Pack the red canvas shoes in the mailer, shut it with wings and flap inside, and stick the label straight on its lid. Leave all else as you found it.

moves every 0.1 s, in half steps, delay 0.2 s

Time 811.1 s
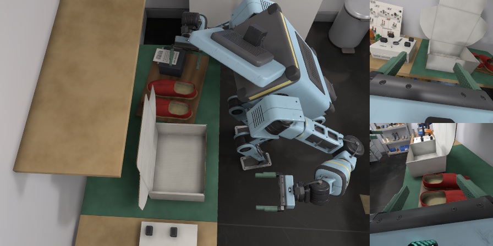C566 R487825464485533407401490512110e518875544 L555818324401514505506504600110e655843372

hold
E491497
E467490
E434481
E402471
E378464
E367461
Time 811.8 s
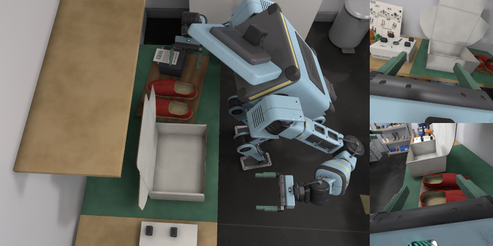C566 R487825464485533407401490512110e518875544 L555818324401514505506504600110e655843372

E372462
E391468
E423477
hold
hold
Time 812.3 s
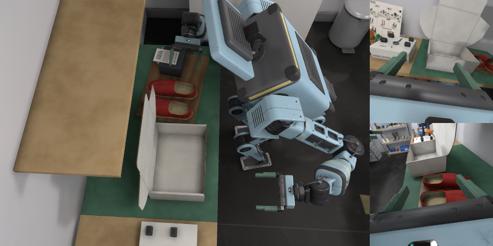C566 R487825464485533407401490512110e518875544 L555818324401514505506504600110e655843372

hold
hold
hold
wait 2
R501502514510502494500 L488498499505504512500
R501506530523504487493 L474496497509508524495
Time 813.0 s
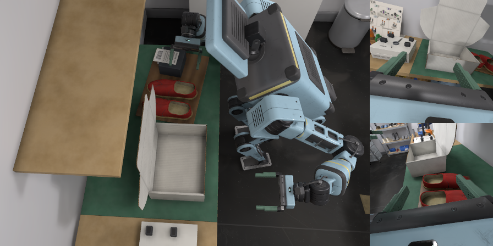C566 R487825464485533407401490512110e518875544 L555818324401514505506504600110e655843372

R500514546537510480500 L452492500516518537500
R501520562551514472489e455412568 L432486507520526549495
R501520576559520467500e460374600 L415472518522536557500
R500520584561526465493e477352609 L409456528518544557494
R496518588561532467500e490350593 L408438542512550554500
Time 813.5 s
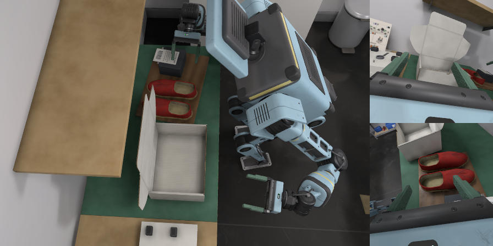C566 R488829478487568428403504522097e508854560 L540815326407473524527495596100e637864361

R492514588559536471491e499362564 L410422556506554550494
R488510589557542474500e504378544 L419412572496554542500
R484508587553548480490e507396530 L429406583488554537494
R478504587549554486500e509408518 L442406595479552529500
R471500581544558494488e513422515 L454412602471546519493
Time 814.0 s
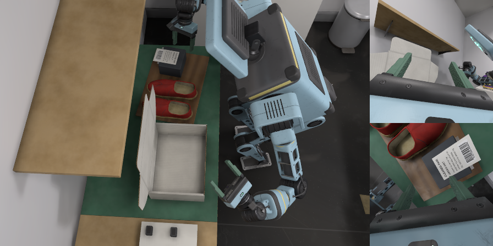C566 R485833502492598480421506561071e508819577 L517793342451439563570515570082e596873338

R463494574534560505500e517432513 L466424606464538512500
R457492564525558513488e516440511 L472438603460530506493
R456490548515550517500 L476454589462520500500
R459490530503538522500e520470509 L479474571466510495500
R461490522497530522500e521476513 L480486559470506493500
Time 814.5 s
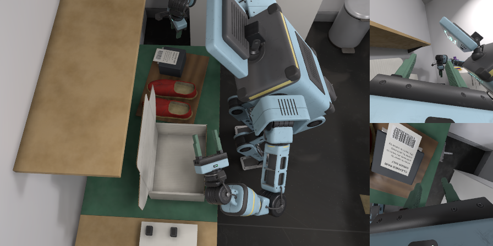C566 R474831521487598513464483592046e512802580 L507773369484461591586540532068e571848318

R461488520495528522500e514490509 L482488553472504493500
R457488514491526526490 L476494551470502489492e465436487
R450486508485522531500 L468506547467496483500e456452496
R448482504479518533500 L464508546465492481500e444458504
R452482502479516531496 L456518542461488476493e440458509
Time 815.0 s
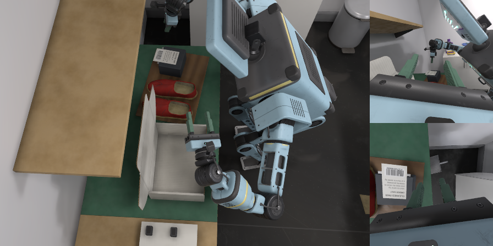C566 R462828525467594511494486599036e516800584 L501771385485492599591539517060e563828313

R458484500481510527500 L441534533456482464500
R470488497487504517500 L437548515458474456494
R488494499492502508500 L440556499464470453500
L453554488472474457497
L469544485481480467500
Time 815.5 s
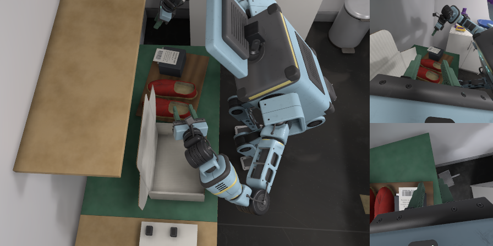C566 R453824525450587502504500600032e519802586 L486781392473536589596514523047e549816316

L484528489489488480500
L496512496496494492500
hold
R500500500 L500500500
hold
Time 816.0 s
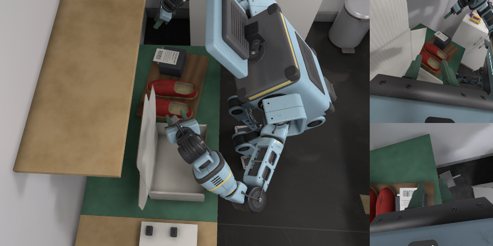C566 R453824525450586501504501600032e520802587 L481788390471550582594500533044e547814316

hold
B499503499
B499506499
B498510498
B498513497
B497516496
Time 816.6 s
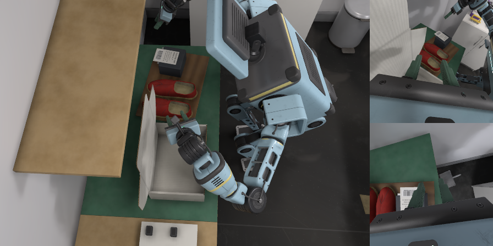C566 R454824523450586502504501600032e521802584 L482788388472550582595500532044e547814314

B496519496
B496521495
B496524494
B495526494
L500500498 B494528494
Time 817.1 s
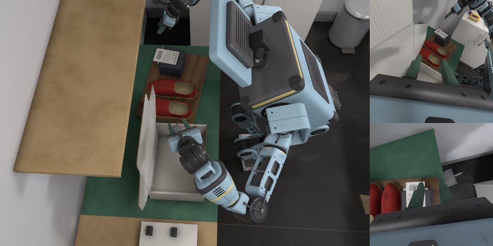C566 R459824515450586502506501600032e526802575 L484788380473550583595500531044e547814305

B494531493
B494533492
B494534492
B494535492
B493537492
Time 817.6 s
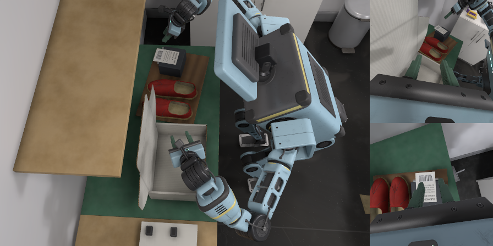C566 R465824502450586504509500600032e535802560 L487788366476549583596500528044e548814289

B493538492
B493539491
B493539491
B493539491
B493538491
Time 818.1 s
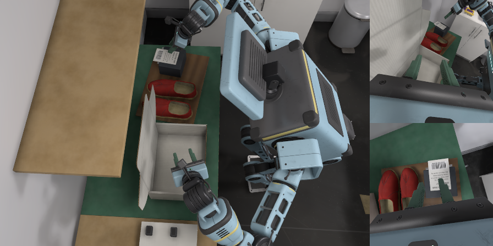C566 R473824486450586506512501599032e544802542 L490788349478550584597500525044e549814270

B493538491
B493538492
B493537492
B493535492
B494533492
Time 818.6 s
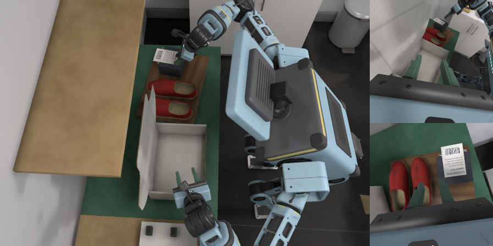C566 R480824469450586507515500599032e553802523 L492788332481549585598500522044e549814252

B494532492
B494530493
B495528494
B495526494
B496523495
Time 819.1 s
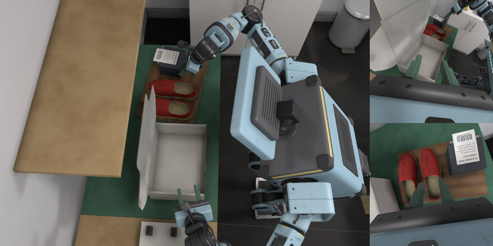C566 R486824456450586509518500598032e560802507 L494788318483549585598500519044e548814236

B496520495
B497517496
B497514497
B498511498
B498508498
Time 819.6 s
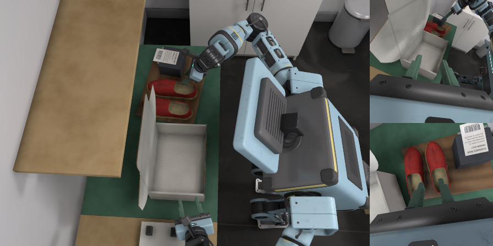C566 R489824447451586509520500598032e564802498 L495788310485549586599500517044e547814227

B499505499
hold
hold
hold
hold
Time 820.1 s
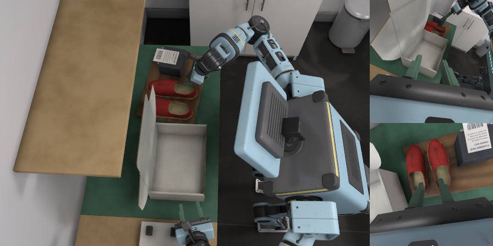C566 R489824445451586510520500598032e565802495 L495788308485549586599500517044e547814225

hold
R500514500
R500534502
R497560505500498500500
R493578508502498500500
R485582507
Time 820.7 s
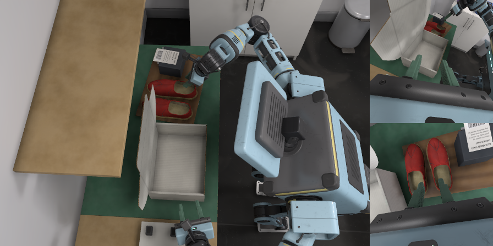C566 R489829446450586509520501598032e566805496 L495788308485549586599500517044e547814225

R477576507
R471568506
R469562507500498500497e491512498
R469554507
R473546506500500500500
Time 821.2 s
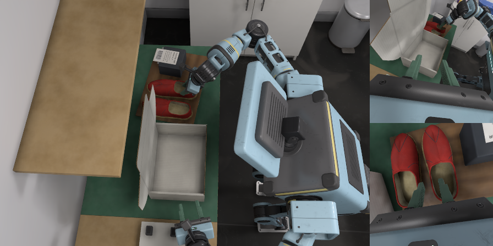C566 R483850447451587510519500598032e565811496 L495788308485549586599500517044e547814225

R480536504
R488522502
R494510501
hold
R500500500
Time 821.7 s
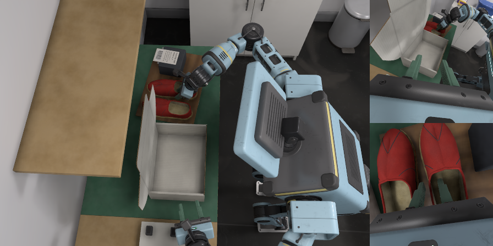C566 R478861449451587509518500598029e562814495 L495788308485549586599500517044e547814225

R500500500500500500470
hold
hold
hold
hold
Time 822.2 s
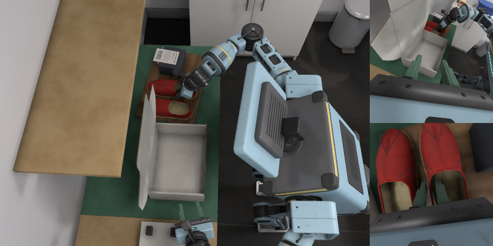C566 R478861449451587509518500598007e562814495 L495788308485549586599500517044e547814225

hold
hold
hold
R508492500
R516480499
R528454496500492502500
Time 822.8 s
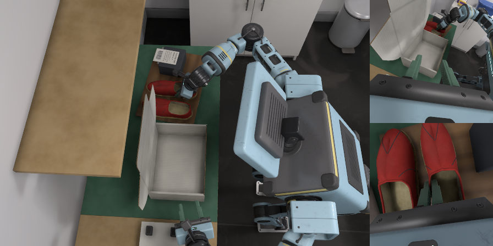C566 R478860449451587509518500598005e563813495 L495788308485549586599500517044e547814225

R543432491500480502500
R557416490500468500500
R564408485500456500500
R565408478500450500500
R559414467500448500500e537480511
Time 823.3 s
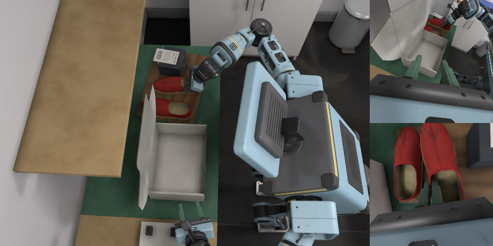C566 R491842446450587498496500600005e574809500 L495788308485549586599500517044e547814225

R542438444500446500500e506482499
R522462420500446500500e475482489
R505482397500446500500
R497492388500446500500
R494496383500444500500
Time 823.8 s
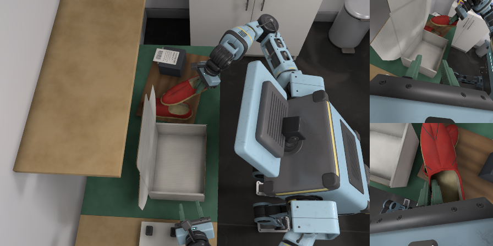C566 R501828429458587474448500585005e572804498 L495788308485550586599500517044e547814224

R492496385498446500500e415488456
R481498388498446500500e416490450
R467500392498448502500
R452504398500450502500
R443506402498450500500
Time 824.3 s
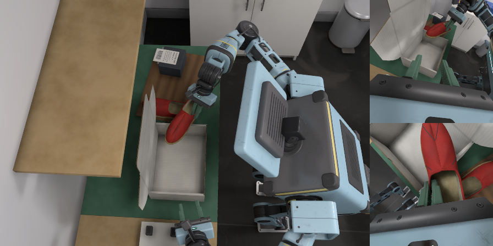C566 R496827398477587457412500548005e548802485 L495788308485550586599500517044e547814225

R440506406498452500500
R442506416498458502500
R458502437498470502500
R474500463500482502500
R487498484500492502500
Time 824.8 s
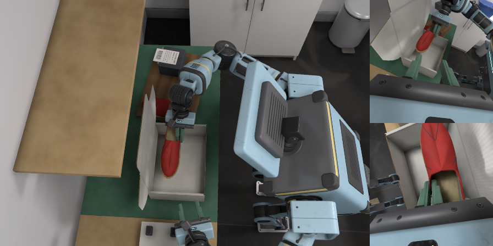C566 R482829374497587450400501508005e527805461 L495788308485550586599500517044e547814225

hold
R500498502498500500500
hold
R500500502
R498510500e503500505
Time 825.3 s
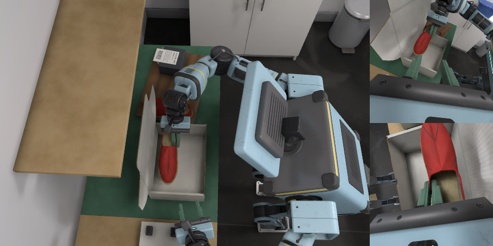C566 R480829372498587450400500504005e526805458 L495788308485549586599500517044e547814225

R496524501e504508507
R494544501e501522506
R492564502e501532506
R490578500e501538504
R490580500e500540502
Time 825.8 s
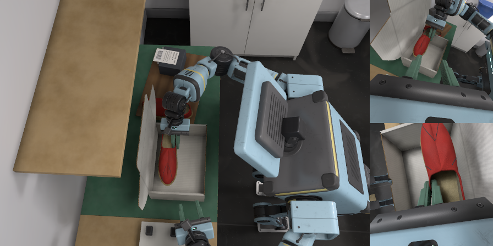C566 R479839372498587450400500504005e526809459 L495788308485549586599500517044e547814225

R492574500e503536504
R496562501498500502500
R498548500
R500536500
R500524500
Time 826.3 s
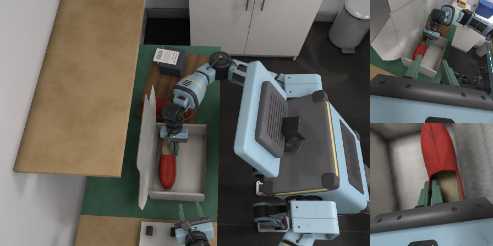C566 R477857372498586450400500504005e526818460 L495788308485549586599500517044e547814225

R500514500500500500519
R500506500
hold
hold
hold
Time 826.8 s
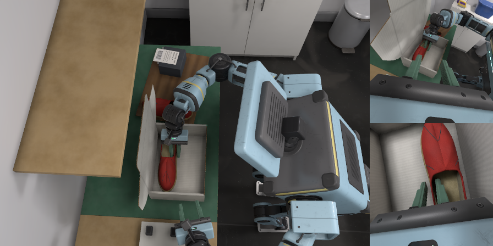C566 R477861372498586450400500504024e527820460 L495788308485549586599500517044e547814225

hold
R499488504
R500470508
R500442512
R501420514500500500506
R501402514
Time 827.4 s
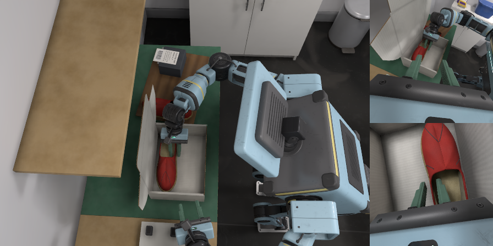C566 R477857373498586450400500504024e527817461 L495788308485549586599500517044e547814225

R501398514500504500503
R503414522500516500500
R505442536502530500500e523464534
R506470550500544498500e535474550
R506488560500554500500e542482557
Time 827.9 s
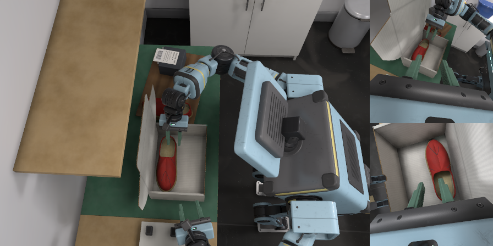C566 R478833378493587450401499513033e529805465 L495788308485549586599500517044e547814225

R507496564500556500500
R510498565500558500500
R510500567500558500500
R510498565500558500500
R510504565500558498500
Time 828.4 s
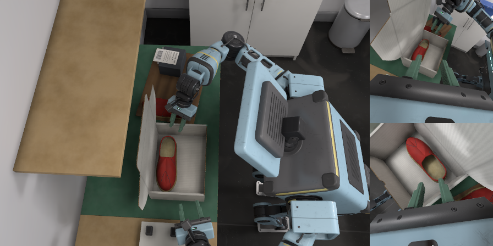C566 R480830395469586460420500560033e541802479 L495788308485549586599500517044e547814225

R510514567502558498500
R510520567502558500500e532496528
R512522567500556500500e532496524
R514524569500556500500
R514526569500558500500
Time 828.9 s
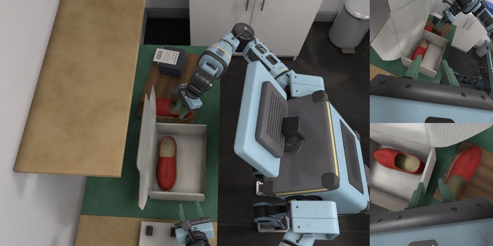C566 R483833414453587482464500593033e551801487 L495788308485549586599500517044e547814225

R514526567500556500500
R513524563500552500500
R509516545502538500500
R506510527502524498500
R502504512500512498500
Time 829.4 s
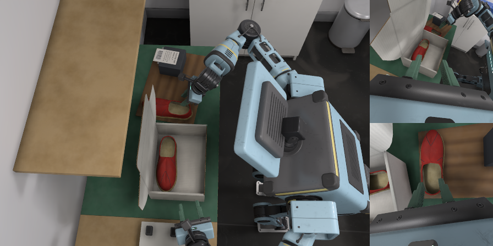C566 R486839431450586507513500599033e557804491 L495788308485549586599500517044e547814225

R501502504500504500500
hold
hold
R496506501
R491516504
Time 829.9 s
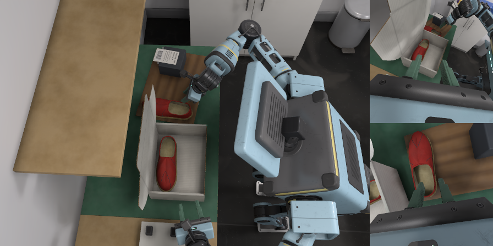C566 R487840434451587511521500598033e557804491 L495788308485549586599500517044e547814225

R481532508
R475546509500502500500e496510499
R471554508
R469552508500502500497
R471552508500500500500
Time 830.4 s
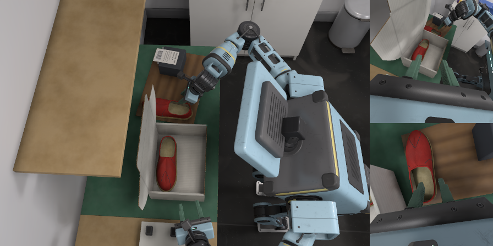C566 R482848436451587511522500598033e555807491 L495788308485549586599500517044e547814225

R475546507
R482532504
R488520502
hold
hold
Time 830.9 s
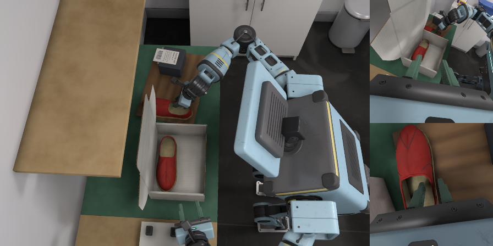C566 R476860437452587511522500598030e553811489 L495788308485550586599500517044e547814225

R500500500500500500470
R500500500
hold
hold
hold
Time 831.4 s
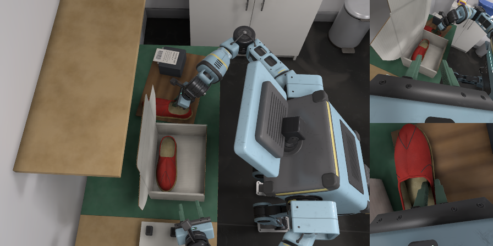C566 R475861438452587511522500597007e553811489 L495788308485549586599500517044e547814225

hold
R506492499
R514478499
R530454496498492502500
R545434493498480502500
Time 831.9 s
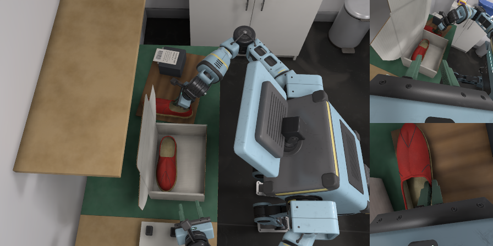C566 R477859437452587511522500598005e554811490 L495788308485549586599500517044e547814225

R559418490500468500500e551468528
R569412486500458500500
R570412481500452500500
R566416476500448500500
R549434461500446500500
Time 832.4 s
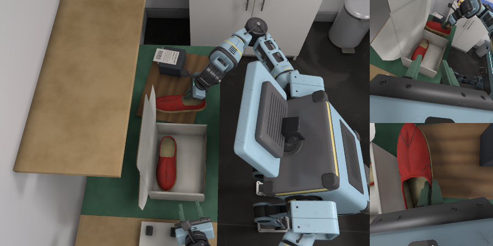C566 R493838434450587495490500599005e567804497 L495788308485549586599500517044e547814225

R527458445498448500500
R510478429498446500500
R499492418498446500500e459488480
R497496415498446500500
R497496417500446500500
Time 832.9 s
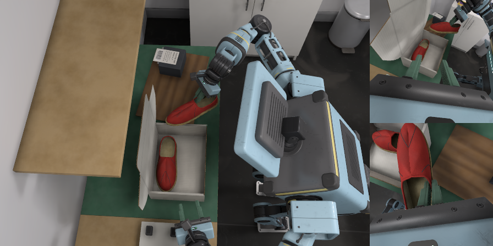C566 R500828418459587471442500582005e565801495 L495788308485550586599500517044e547814225

R490498414500446500500
R481500410498446500500
R470502404498446500500e420496439
R458504398498446500500
R456508399498450500500
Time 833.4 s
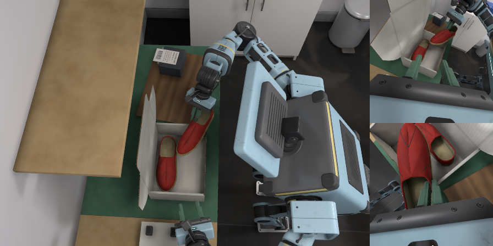C566 R496828394479587455409500542005e545800483 L495788308485550586599500517044e547814225

R458508407498454500500
R467504431498464502500
R481500457498478502500
R492500483500490500500
hold
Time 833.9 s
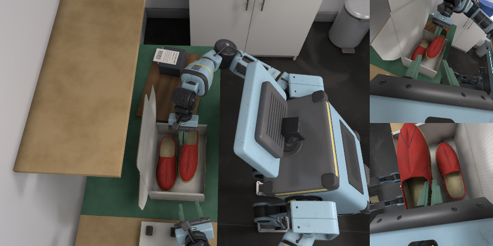C566 R486829372497587450400500505005e528802463 L495788308485550586599500517044e547814225

hold
hold
R500510500
R500524500
R500546500
R500564500498500500500e504526511
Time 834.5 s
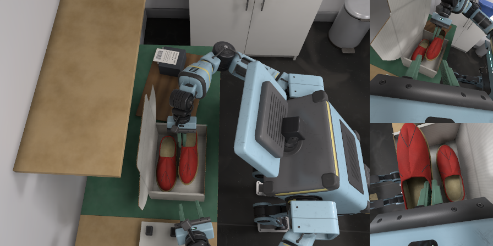C566 R486831372498587450400500504005e528803462 L495788308485549586599500517044e547814225

R500576500
R498578502
R500574502
R500560500
R500546500
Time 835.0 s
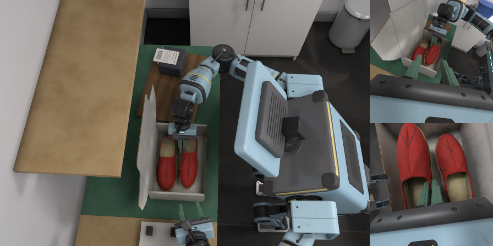C566 R486850372498586450400500504005e529813464 L495788308485549586599500517044e547814224

R500536500
R500524500
R500514500500500500519
R500504500
hold
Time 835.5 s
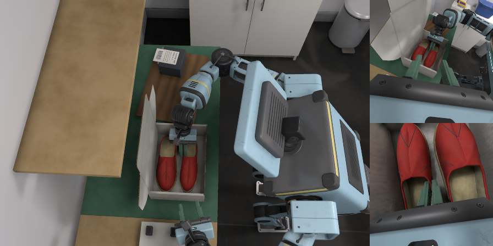C566 R486861372498586450400500504005e529817464 L495788308485549586599500517044e547814225

hold
hold
hold
R501490504
R500474508 L498500500
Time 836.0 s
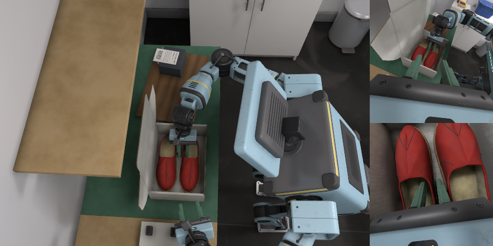C566 R486861372498586450400500504024e529817464 L495788308485549586599500517044e547814225

R500446510 L493498504
R501424514500500500506 L485494507502502500500
R501406516e506450509 L472488514506506501500
R499398516498502500504 L459484521508508500500
R499404533496502499500 L450482525508508500500
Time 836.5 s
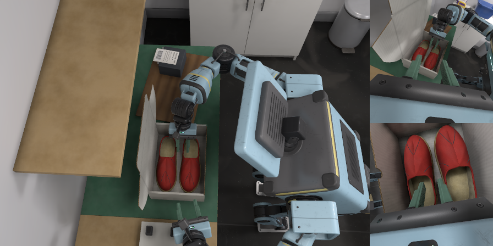C566 R486845375498586450400500504030e530810466 L491786309487548587599500515044e544814227

R497422556494502499500 L448480527509508502500
R496440580488504500500 L449480529509506502500
R496454599484506501500 L448480527509506502500
R496462609484506501500 L446480528509508502500
R493462612484506501500e559504557 L446480528508508500500
